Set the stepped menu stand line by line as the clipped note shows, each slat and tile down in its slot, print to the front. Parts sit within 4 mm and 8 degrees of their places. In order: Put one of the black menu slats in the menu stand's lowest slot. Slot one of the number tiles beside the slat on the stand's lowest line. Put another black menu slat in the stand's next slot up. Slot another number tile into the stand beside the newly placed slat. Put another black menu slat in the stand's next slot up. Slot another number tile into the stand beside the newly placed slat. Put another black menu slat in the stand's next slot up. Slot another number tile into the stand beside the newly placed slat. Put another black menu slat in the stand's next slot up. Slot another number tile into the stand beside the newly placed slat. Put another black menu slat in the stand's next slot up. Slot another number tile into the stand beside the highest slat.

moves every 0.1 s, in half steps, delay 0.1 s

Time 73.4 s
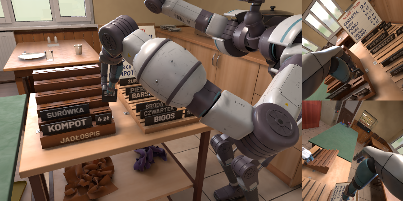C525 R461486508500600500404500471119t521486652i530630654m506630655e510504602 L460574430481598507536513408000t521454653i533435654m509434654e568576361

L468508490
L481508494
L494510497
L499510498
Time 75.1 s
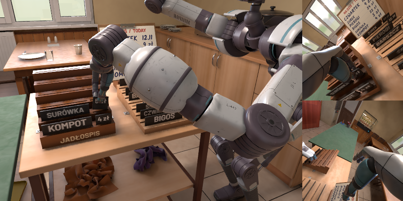C525 R461486508500600500404500471119t521486652i530630654m506630655e510504602 L454581428480598506537513408000t521454653i533435654m509434654e565578364

L501508502
L502506499501500497500
L499508498503500494500
L494510497505500488500
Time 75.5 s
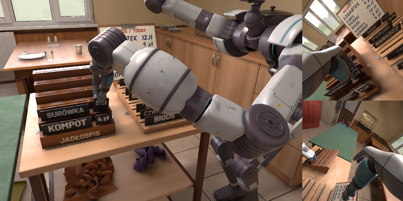C525 R461486508500600500404500471119t521486652i530630654m506630655e510504602 L454582428482598506537512408000t521454653i533435654m509434654e565578365

L492510498506500486500
L492510498504500486500
L494510497505498488500
L494508497504498491500
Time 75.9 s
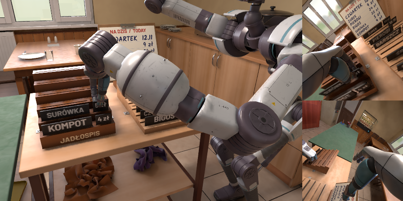C525 R461486508500600500404500471119t521486652i530630654m506630655e510504602 L453585428491599510538512408000t521454653i533435654m509434654e562578367

L496506497502500495500
hold
hold
hold
Lt502488496i499505498m499505497
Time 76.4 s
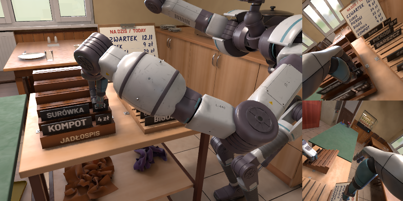C525 R461486508500600500404500471119t521486652i530630654m506630655e510504602 L452586428495599511539512409000t521454653i533435654m509434654e561578369

L500500500502500499500t501500500i500501500m500501500
Lt500501500i500499500m500499500
L500500500500500500500
Lt500500499i500499500m500499500
Li500499500m500499500
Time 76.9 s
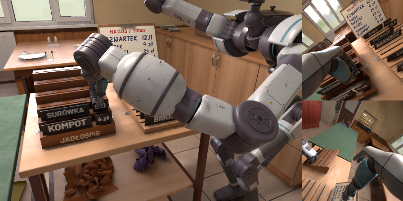C525 R461486508500600500404500471119t521486652i530630654m506630655e510504602 L452586428495599512539513409003t521456653i534433655m509433654e561578369

Lt500504500i500494500m500494500
Lt500506501i500492500m500492500
hold
Lt500501500i500497500
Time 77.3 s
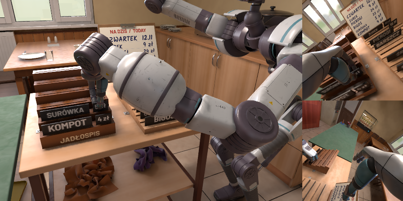C525 R461486508500600500404500471119t521486652i530630654m506630655e510504602 L452586428495599512539513409011t521460653i534428655m509428654e561578369

L500492500t500498500m500497501
L500476500t500498500e496482497
L515462503e503480489
L544454506e521488475
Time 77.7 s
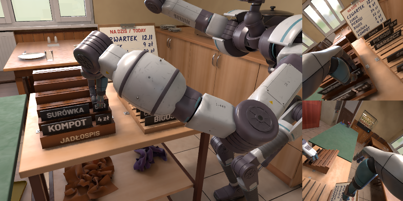C525 R461486508500600500404500471119t521486652i530630654m506630655e510504602 L452583428495599512539513409015t521460653i534425655m509424655e561576368

L573466509m500501500e541504462
L592486507e560516454
L600506510e570526453
L603516511504500498500e576530455
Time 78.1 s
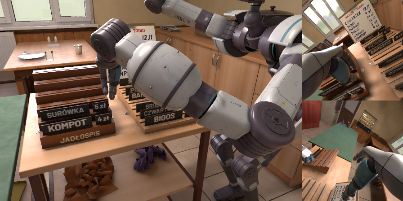C525 R461486508501600499404500471119t521486652i530630654m506630655e510504602 L466577429494599511539512409015t521460653i534425655m509424655e569576361

L603522511e578528458
L600522510504502498500e580522459
L601520511504502500500
L603522511
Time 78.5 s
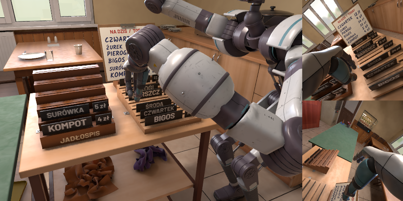C525 R461486508500600499404500471119t521486652i530630654m506630655e510504602 L488580431494599512539513409015t521460653i534425655m509425655e585581351

L600522510
L593524509
L582526508504500498500
L570528508
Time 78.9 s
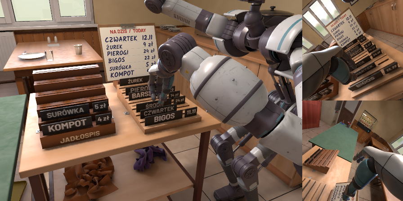C525 R461486508500600499404500471119t521486652i530630654m506630655e510504602 L510585433493599513539515409015t521460653i534425655m509425655e603584344

L556528506
L541530505
L524530503
L512526501
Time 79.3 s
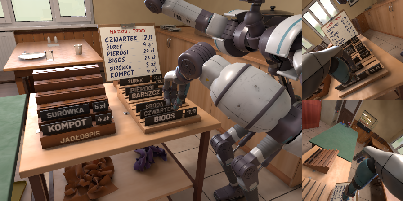C525 R461486508500600499404500471119t521486652i530630654m506630655e510504602 L522591435493599514539516409015t521460653i534425655m509425655e616585341

L502518499
L500512500
L500506500
hold
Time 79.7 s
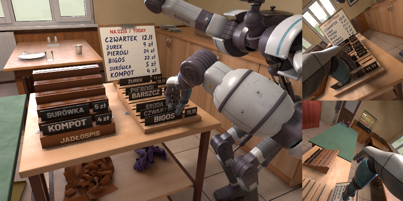C525 R461486508500600500404500471119t521486652i530630654m506630655e510504602 L524596435494599515539516409015t521460653i534425655m509425655e619586341

hold
L500510500t500498500i500502500m500502500
L498520501t500495500i500505500m500506500
L498518501t500495500i500505500
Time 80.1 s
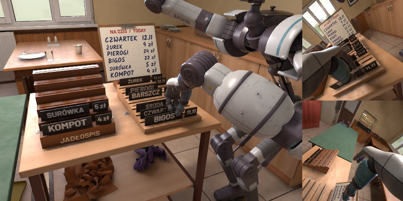C525 R461486508500600500404500471119t521486652i530630654m506630655e510504602 L524597435494599515539516409012t521459653i534426655m509426655e619587341

L500508500t500495500i500506500m500506500
Lt500495500i500506500m500506500e501492497
Lt500499500i500504500m500501500
Lt501491497i499503498m500504497
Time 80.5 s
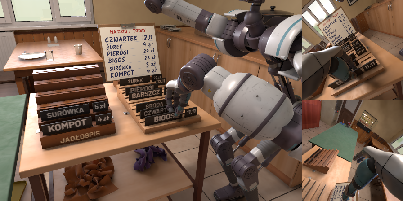C525 R461486508500600500404500471119t521486652i530630654m506630655e510504602 L523599435494599514539516409002t521455654i534432655m509432656e620587341

Lt502482493i498506496m499507495
L499498498t503476490i498510495m499510494
L500492500
L500476500499500503500t502479492m499511495
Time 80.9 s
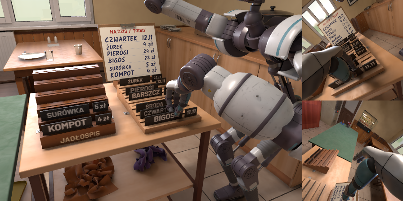C525 R461486508500600500404500471119t521486652i530630654m506630655e510504602 L523598435494599514539516409000t522452653i534432654m509432654e620587340

L496456502498500505500
L482432501497500504500
L466418500
L437422497498500501500
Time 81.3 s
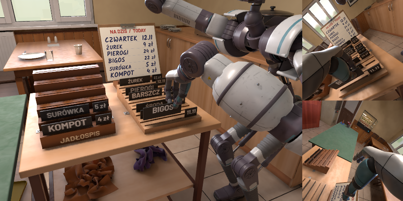C525 R461486508500600500404500471119t521486652i530630654m506630655e510504602 L521587435492599513538515409000t522452653i534432654m509432654e616584340

L412438497499500503500
L398458496497500504500e406486532
L391474495496500505500e411484534
L389480496497500506500e415486536
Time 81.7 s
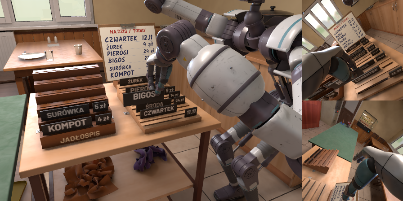C525 R461486508500600500404500471119t521486652i530630654m506630655e510504602 L502575434490599512538515409000t522452653i534432654m509432654e596581346

L389484496497500506500
L390484493495500507500
L388484494495500507500
L389484496495498507500
